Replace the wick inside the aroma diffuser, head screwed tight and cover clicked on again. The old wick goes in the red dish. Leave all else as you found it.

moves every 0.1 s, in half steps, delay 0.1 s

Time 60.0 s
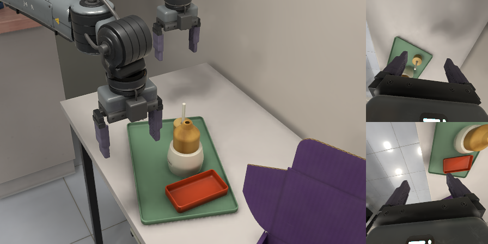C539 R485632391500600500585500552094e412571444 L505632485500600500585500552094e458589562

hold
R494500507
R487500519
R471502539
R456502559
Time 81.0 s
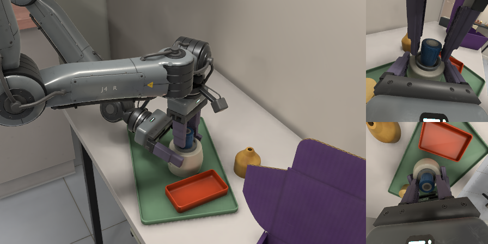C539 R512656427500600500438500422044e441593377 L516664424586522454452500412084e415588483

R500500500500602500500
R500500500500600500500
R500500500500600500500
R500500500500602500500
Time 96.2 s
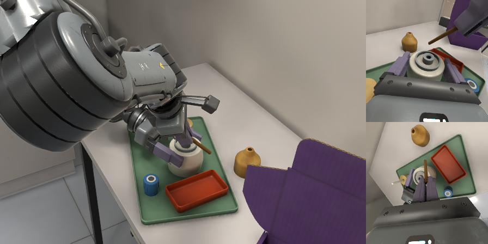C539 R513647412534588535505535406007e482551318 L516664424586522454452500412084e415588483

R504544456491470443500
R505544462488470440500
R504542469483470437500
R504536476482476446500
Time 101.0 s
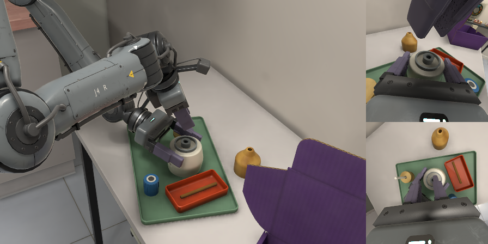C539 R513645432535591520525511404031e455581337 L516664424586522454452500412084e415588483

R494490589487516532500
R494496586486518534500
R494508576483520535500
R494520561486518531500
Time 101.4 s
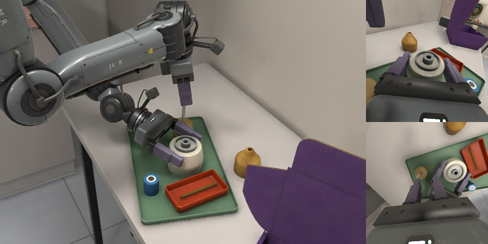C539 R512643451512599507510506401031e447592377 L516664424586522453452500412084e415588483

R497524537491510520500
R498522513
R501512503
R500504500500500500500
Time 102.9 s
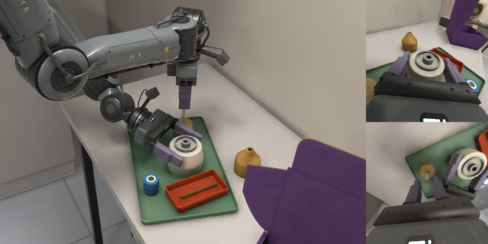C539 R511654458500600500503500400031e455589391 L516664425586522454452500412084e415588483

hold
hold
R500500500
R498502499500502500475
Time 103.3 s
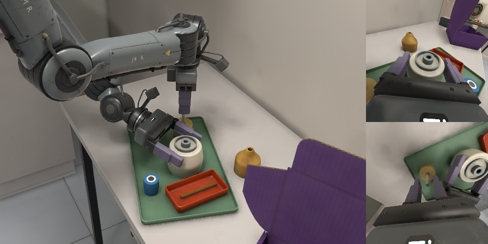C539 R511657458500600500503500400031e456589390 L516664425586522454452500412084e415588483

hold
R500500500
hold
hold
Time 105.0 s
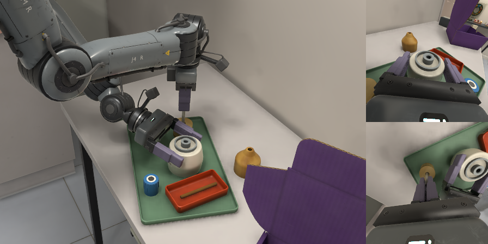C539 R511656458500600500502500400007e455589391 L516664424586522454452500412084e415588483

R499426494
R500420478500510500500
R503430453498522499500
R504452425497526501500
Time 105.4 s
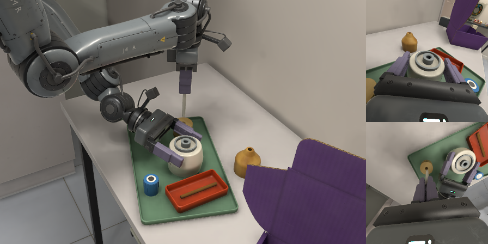C539 R511639455500600501496501400007e446590394 L516664424586522453452500412084e415588483

R505476406499526502500
R502494402500522500500
R502504409500514500500
R504508432499508502500
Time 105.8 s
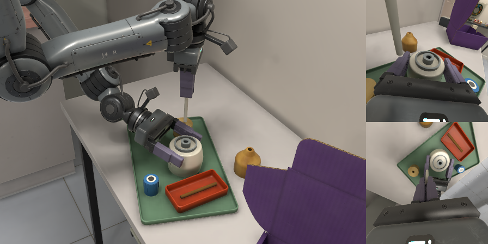C539 R512634437500600501480501402007e438591391 L516664424586522453452500412084e415588483

R503506461
R503504482
R499502494498500499500
hold
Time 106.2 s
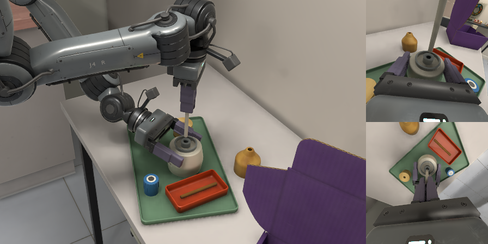C539 R513635427499600501477500403007e434591389 L516664424586522454452500412084e415588483

hold
hold
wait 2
R502508501
R502514501
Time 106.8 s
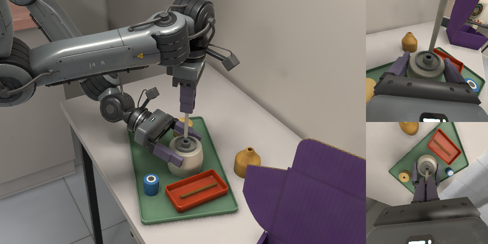C539 R512635427500600500477500403007e435592388 L516664424586522454452500412084e415588483

R500518500
R500520500
R500524500
R500532500
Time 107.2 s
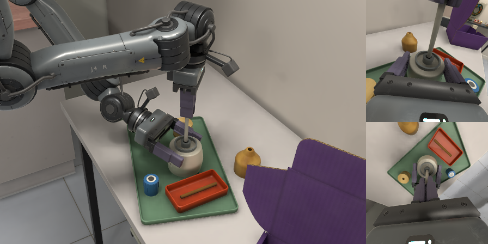C539 R513640427500600500476500403007e436592385 L516664424586522453452500412084e415588483

R500546500
R500554500
R500552500
R500546500
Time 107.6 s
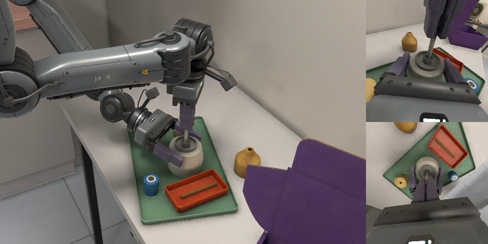C539 R513649427500600500477500403007e438592381 L516664424586522453452500412084e415588483

R500534500
R498524499
hold
R500502500
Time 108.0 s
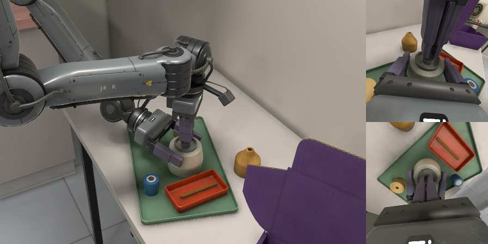C539 R513657427500600500476500403007e441592377 L516664424586522453452500412084e415588483

hold
hold
R500500500500500500519
hold
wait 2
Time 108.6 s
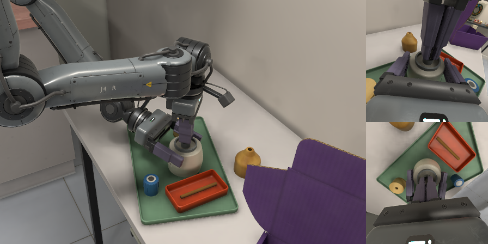C539 R513657427500600500477500403009e441592377 L516664424586522453452500412084e415588483

hold
hold
R500492500
R500482500
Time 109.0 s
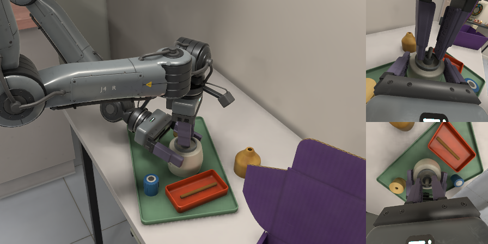C539 R513657427500600500477500403026e441592377 L516664424586522453452500412084e415588483

R498470499500500500522
R493456495500498500500
R482454480500494500500
R464462458500490500500
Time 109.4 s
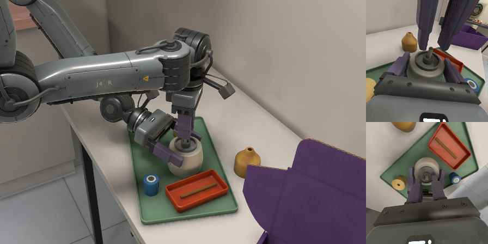C539 R512650426500600500477500403026e438592380 L516664424586522453452500412084e415588483

R447476439500486500500
R440492432499484502500e420490481
R445516435499482502500
R454544446500478500500
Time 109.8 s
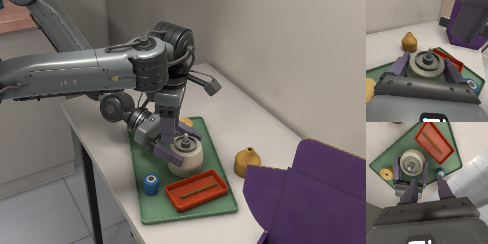C539 R502645415500600500487500401048e422591379 L516664424586522453452500412084e415588483

R469564464500480500500
R483574479500486500500
R492566490500492500500
R496544495
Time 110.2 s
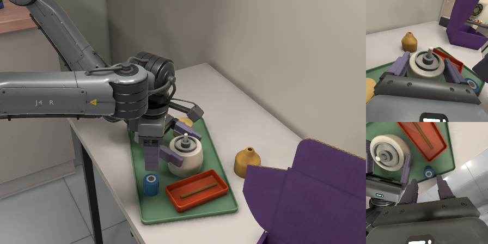C539 R494657406500600500501500400048e419590366 L516664424586522453452500412084e415588483

R498524499
hold
hold
hold
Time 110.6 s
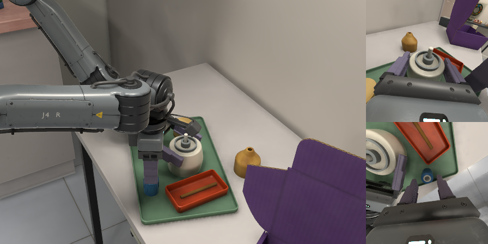C539 R494664405500600500502500400048e422589360 L516664424586522453452500412084e415588483

hold
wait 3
R499510502
R499522502
R498534499
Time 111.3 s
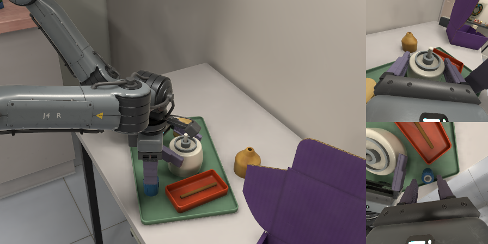C539 R494666405500600500502500400048e423589359 L516664424586522453452500412084e415588483

R500542500
R500536500
R500524500
R498512499
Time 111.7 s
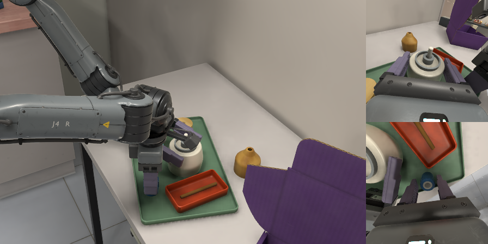C539 R494673405500600500502500400048e428589355 L516664424586522453452500412084e415588483

hold
hold
R500500500500500500474
hold
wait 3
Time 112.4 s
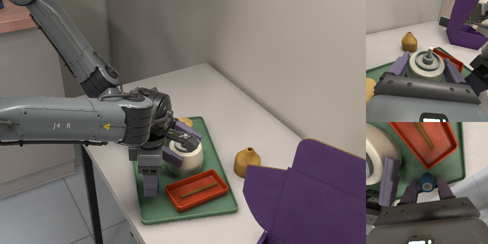C539 R494674405500600500502500400045e429589354 L516664424586522453452500412084e415588483

hold
hold
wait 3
R500486500
R502470501
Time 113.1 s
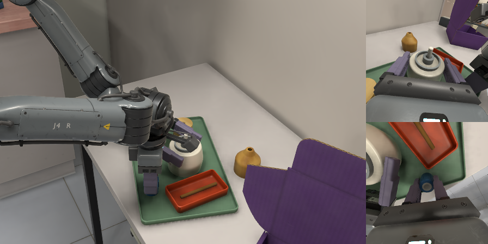C539 R494674405500600500502500400033e429589354 L516664424586522453452500412084e415588483

R502444504500496500500
R504420508500490500500
R515410517500478500500
R527412528499468502500
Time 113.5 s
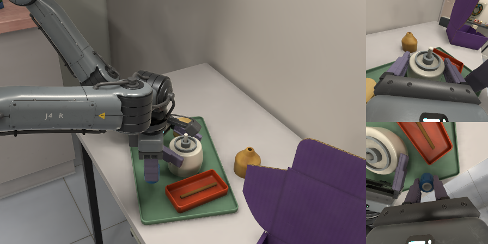C539 R494662406500600501506501400033e422590361 L516664424586522454452500412084e415588483

R543428547497462501500e516508603
R554448562498462499500e548506575
R561470567500468500500e567506554
R558490564500476500500
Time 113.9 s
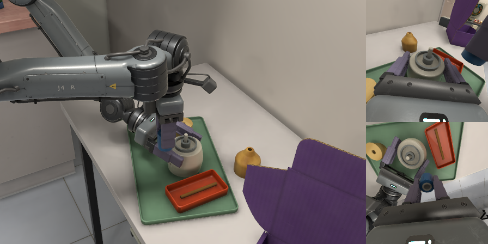C539 R503646416500600500532500405033e425591382 L516664424586522454452500412084e415588483

R542500549500486500500
R526502530
R510502514
hold
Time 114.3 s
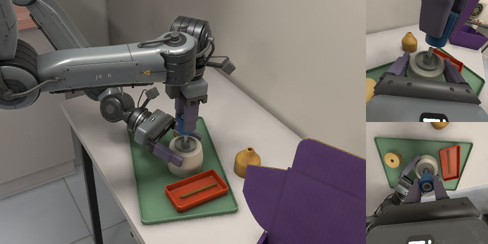C539 R512645427500600500543500410033e438592387 L516664424586522453452500412084e415588483

R500500500
hold
hold
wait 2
R500512500
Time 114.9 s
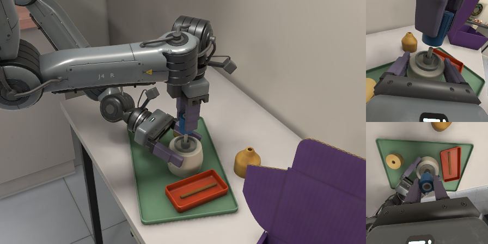C539 R513645427500600500543500410033e438592387 L516664424586522453452500412084e415588483

R499522497
R499530497
R501534498
R500528500
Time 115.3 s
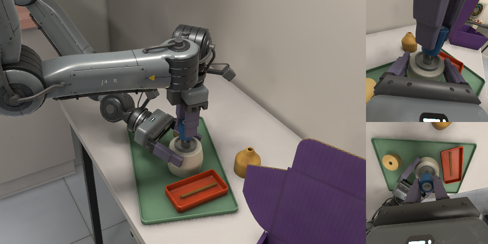C539 R513651427500600500543500410033e440592383 L516664424586522453452500412084e415588483

R500520500
R500516500
R500514500
R500508500
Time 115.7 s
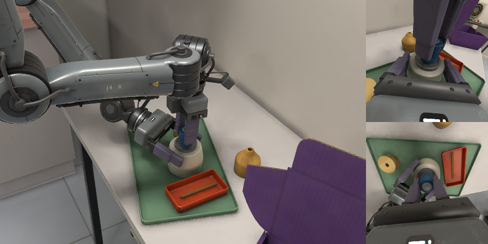C539 R513655427500600500543500410033e443592379 L516664424586522453452500412084e415588483

hold
hold
R500502500500526500500
R500502500500554500500
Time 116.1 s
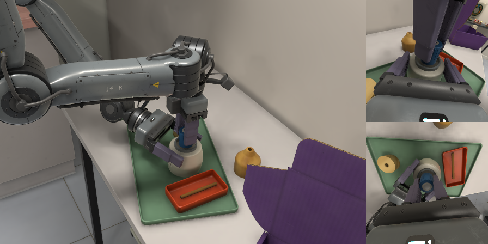C539 R513656427500600500540500409033e443592378 L516664424586522453452500412084e415588483

R500502500500578500500
R500502500500594500500
R500502500500602500500
R500502500500604500500
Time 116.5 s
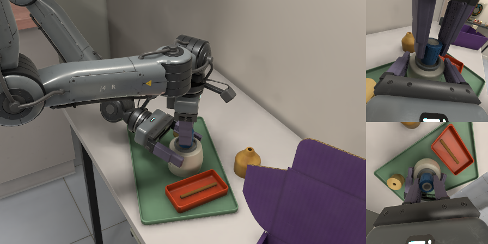C539 R513656427500600500479500402033e441593377 L516664424586522453452500412084e415588483

R500502500500602500500
R500502500500602500500
R500502500501604498500
R500502500501604498500
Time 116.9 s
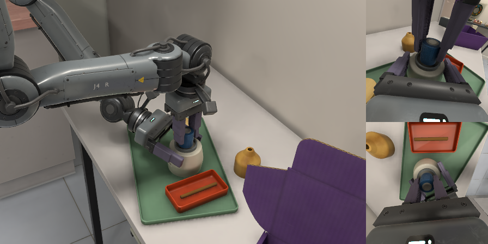C539 R513656427500600500416500445033e439593376 L516664424586522453452500412084e415588483

R501502498500602500500
R501502498500602500500
R500502500501604498500
R500502500500604500500
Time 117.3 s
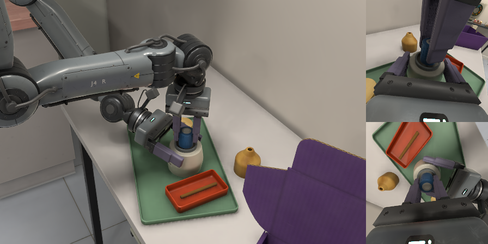C539 R513656427500600500402500520033e438593376 L516664424586522453452500412084e415588483

R500502500500602500500
R500502500501602498500
R500502500500602500500
R500502500500602500500e513498516
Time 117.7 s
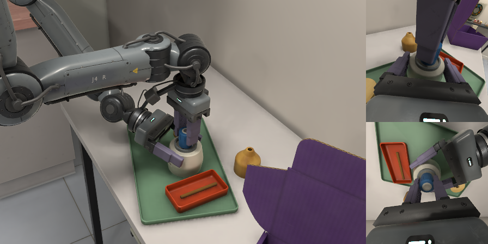C539 R513656427500600500445500584033e439593377 L516664424586522453452500412084e415588483

R500502500500602500500
R500502500500602500500
R500502500500602500500
R500502500500602500500
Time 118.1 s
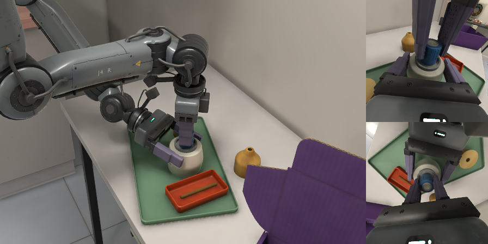C539 R513656427500600500520500598033e441592381 L516664424586522453452500412084e415588483

R500502500500602500500
R500502500500602500500
R500502500500602500500e505498513
R500502500500602500500e498500499
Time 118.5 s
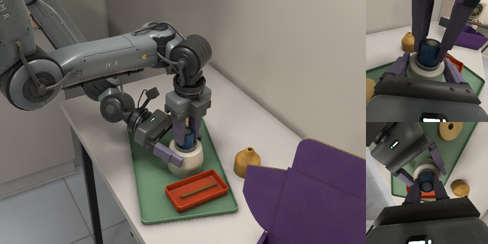C539 R513656427500600500584500554033e444592387 L516664424586522453452500412084e415588483

R498502499500600500500e497500501
R498502499500600500500e499500502
R498502499500602500500e500500500
R498502499500602500500e498500499
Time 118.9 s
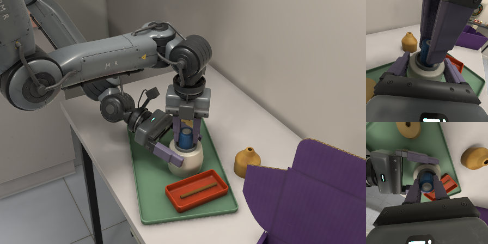C539 R513656427500600500598500480033e444592387 L516664424586522453452500412084e415588483

R500502500500602500500e499498502
R500502500500602500500e498498503
R500502500500600500500e499500502
R500502500500598500511e498500506
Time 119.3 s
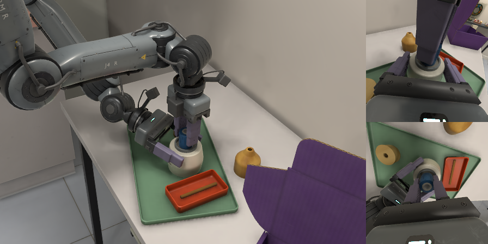C539 R513656427500600500555500416033e444592387 L516664424586522454452500412084e415588483

R500502500500580500500
R500502500500556500500e499498509
R500502500500530500500
R498500499500510500500
